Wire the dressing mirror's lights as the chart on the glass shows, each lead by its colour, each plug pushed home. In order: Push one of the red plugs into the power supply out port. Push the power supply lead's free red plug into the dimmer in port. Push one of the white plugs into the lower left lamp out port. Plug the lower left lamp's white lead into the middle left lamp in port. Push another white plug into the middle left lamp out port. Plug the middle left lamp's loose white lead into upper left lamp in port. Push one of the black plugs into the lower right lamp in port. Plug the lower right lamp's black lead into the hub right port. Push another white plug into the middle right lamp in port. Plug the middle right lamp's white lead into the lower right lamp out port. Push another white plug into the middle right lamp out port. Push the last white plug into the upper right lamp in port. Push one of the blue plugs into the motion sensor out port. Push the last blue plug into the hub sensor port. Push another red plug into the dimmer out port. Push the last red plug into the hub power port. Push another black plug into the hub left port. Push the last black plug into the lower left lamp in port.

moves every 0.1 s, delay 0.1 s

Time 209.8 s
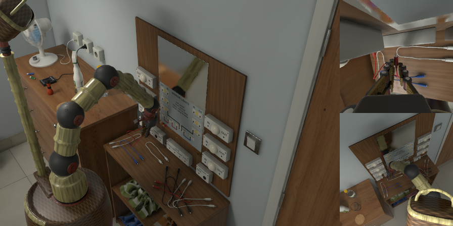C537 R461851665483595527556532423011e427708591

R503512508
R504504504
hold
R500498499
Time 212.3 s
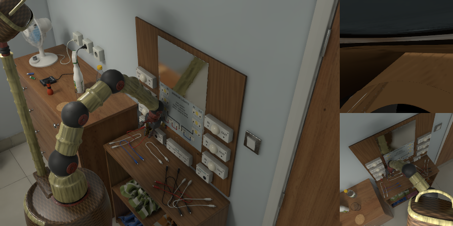C537 R465857671480594528560534427011e433717596

hold
R507494504
R506494504
hold
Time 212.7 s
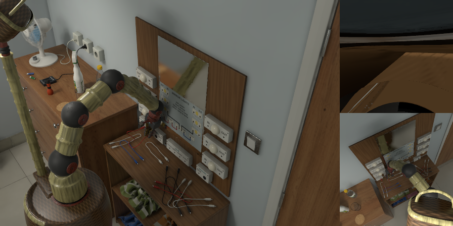C537 R465857671480594528559534427011e433716596

R507494504
R508494505
hold
R508494506
hold
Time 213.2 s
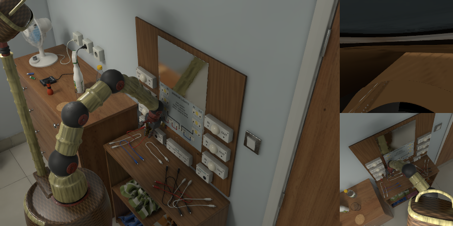C537 R465857671480594528559534427011e433717596

hold
R505496502501501499500
R501498500500500500510
R501498499
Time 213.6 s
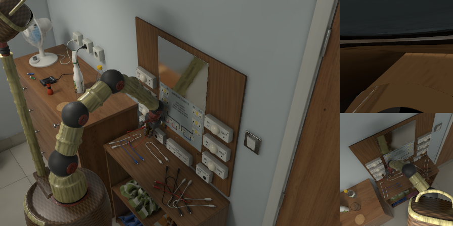C537 R465857671480594527559534427011e433717597

hold
hold
hold
hold
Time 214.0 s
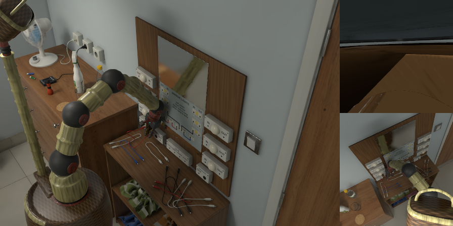C537 R466857671480594527559534427013e433716596

R498498498501501499500
R497499498503503496500
R496500497506504493500
R495501497507505492500
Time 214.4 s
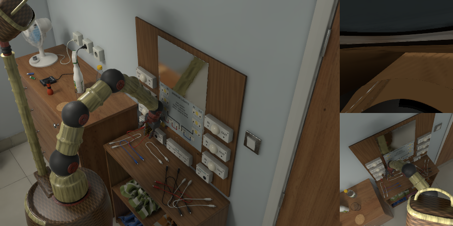C537 R465857671483594530559534426021e432715595

R496501497506505492500
R498500498504503495500
hold
hold
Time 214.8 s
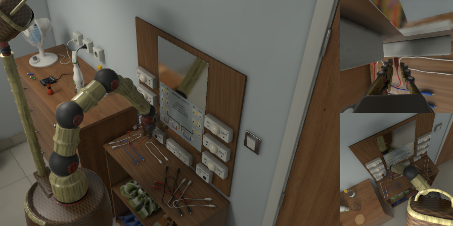C537 R464858671495592538558534426021e427713592

R500498498500500500479
R499498498
hold
hold
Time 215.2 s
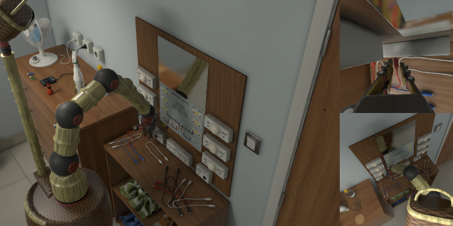C537 R464858671495592538558534426021e426713592

hold
hold
hold
hold
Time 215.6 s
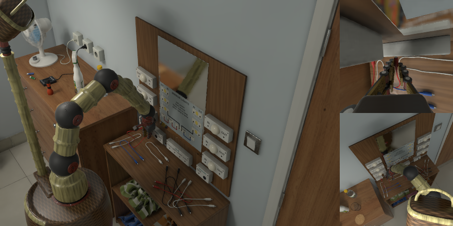C537 R464858671495592538558534426011e426713592

hold
hold
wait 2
R501497499499499502500
R501495499496497505500
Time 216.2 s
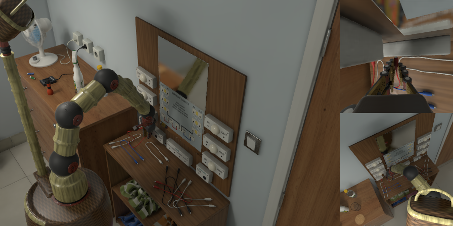C537 R464858671495592538558534426010e426713592

R503495500496497505500
R505495501
R506496502
R507496504
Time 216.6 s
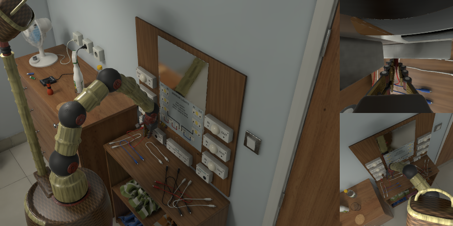C537 R464857671487594533558534426010e430714594

R508496505
R509496506
R509496505
hold
